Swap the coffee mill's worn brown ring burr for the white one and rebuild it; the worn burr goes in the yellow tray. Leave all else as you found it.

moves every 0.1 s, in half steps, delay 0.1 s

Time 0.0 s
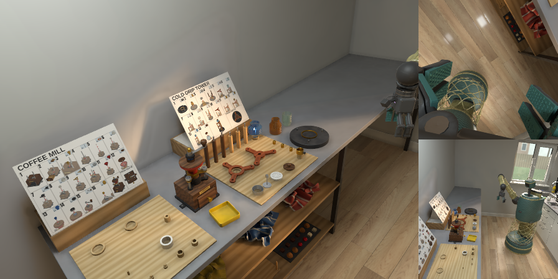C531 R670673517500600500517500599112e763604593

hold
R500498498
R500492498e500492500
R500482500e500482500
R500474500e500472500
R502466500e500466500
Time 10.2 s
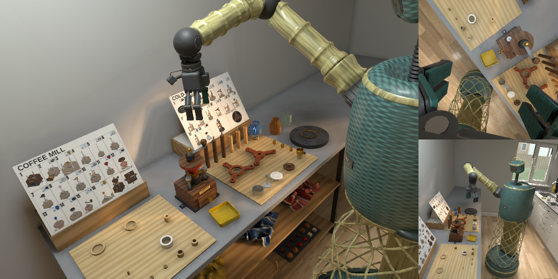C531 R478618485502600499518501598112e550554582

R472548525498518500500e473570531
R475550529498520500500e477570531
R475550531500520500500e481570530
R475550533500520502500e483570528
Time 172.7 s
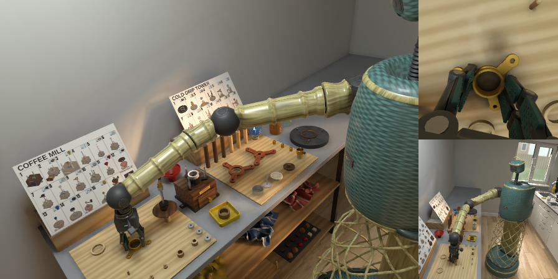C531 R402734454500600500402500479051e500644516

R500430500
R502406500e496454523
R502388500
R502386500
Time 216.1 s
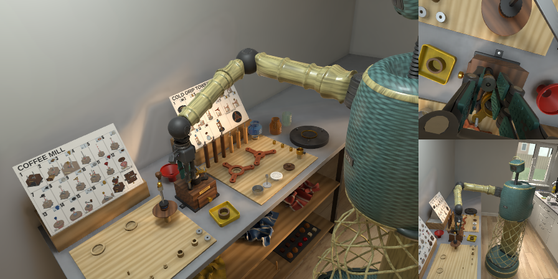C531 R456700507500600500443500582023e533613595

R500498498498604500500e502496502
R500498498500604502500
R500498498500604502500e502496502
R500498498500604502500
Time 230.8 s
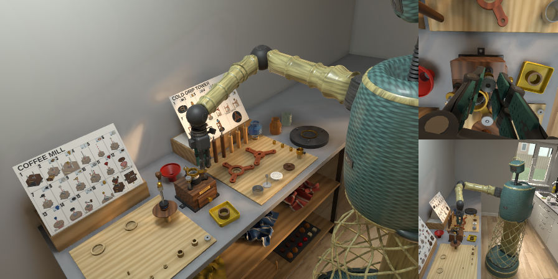C531 R473697522500600501545501411023e551616612

R500510498
R500512498
R500510500
R500508500
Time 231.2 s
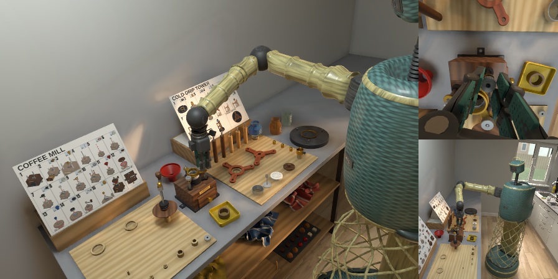C531 R473699522500600501545501411023e550617611

hold
R500502500
hold
R500502500500500500500
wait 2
R500502500500510500500
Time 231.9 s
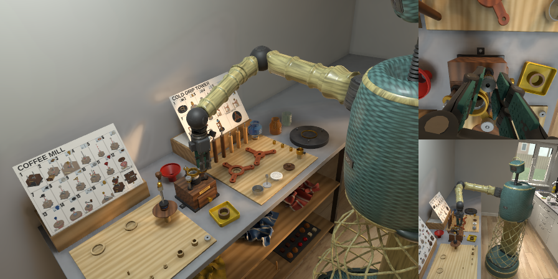C531 R473700522500600500545500411023e550617611

R500502500500546500500e498506498
R500502500500584500500
R500502500498602500500e500504500
R500502500500606502500
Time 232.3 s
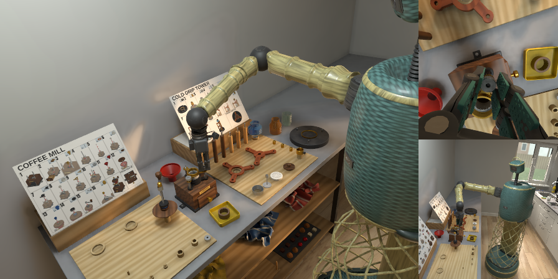C531 R473700522500600500505500400023e550617611

R500502500500604502500e500502500
R500502500500604500500
R500502500500604500500e500500500
R500502500500604502500
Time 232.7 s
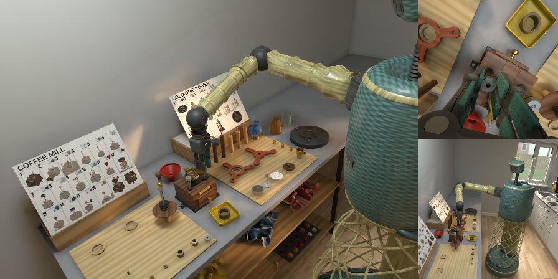C531 R473700522500600500433500426023e550617611

R500502500500604502500e500504500
R500502500500604500500
R500502500500604500500e500500500
R500502500500604502500
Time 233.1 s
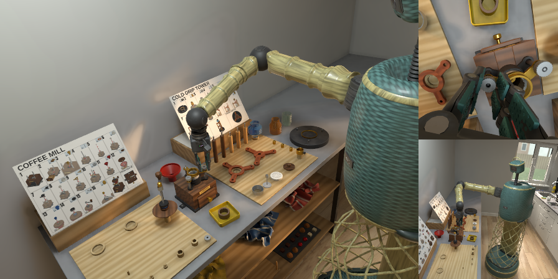C531 R473700522500600500400500494023e550617611

R500502500500604502500e500504500
R500502500500604502500
R500502500500606502500e500502500
R502502500500604500500
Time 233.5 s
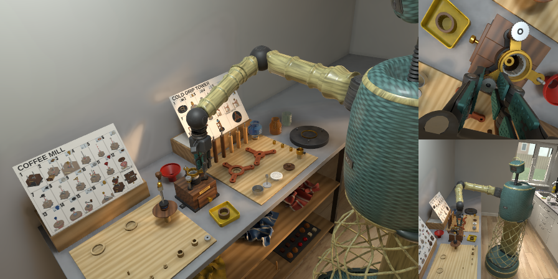C531 R473700522500600500424500566023e550617611

R502502500500604500500e498502498
R502502500500604500500
R502502500500604502500e500500500
R502502500500604502500
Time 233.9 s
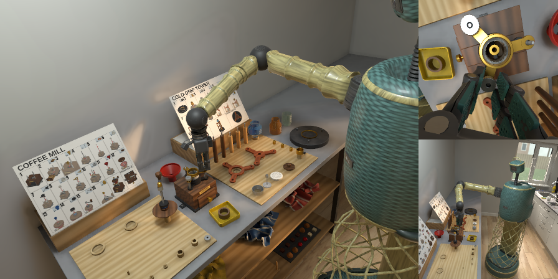C531 R473700522500600500492500600023e550616611

R502500500498604500500e502502502
R500500500498604500500
R502500500500604500500e498504498
R502500500500604500500
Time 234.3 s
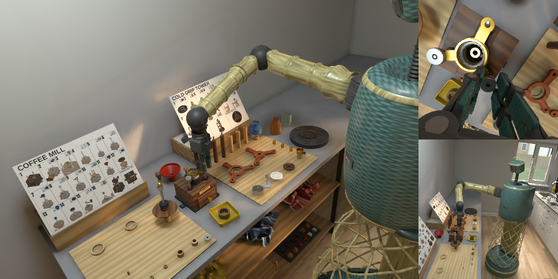C531 R473700522500600500564500577023e550616611

R502500500500604502500e502500502
R502500500500604502500
R500500500500604500500e498502498
R500500500500580500500
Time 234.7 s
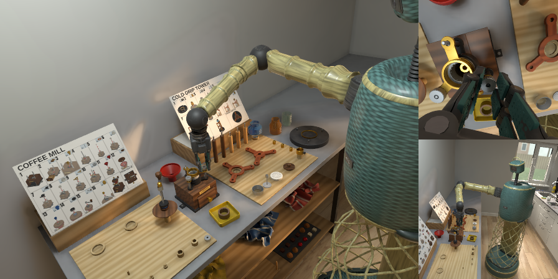C531 R473700522500600500600500510023e550616611

R500500500500540502500
hold
hold
R500500500500488500510
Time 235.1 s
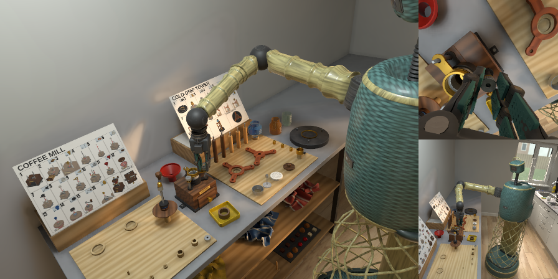C531 R473700522500600500598500482023e550616611

R500500500500472500508
R502500498500442500500e500502500
R502498498500412500500e500506500
R500500498500400500500
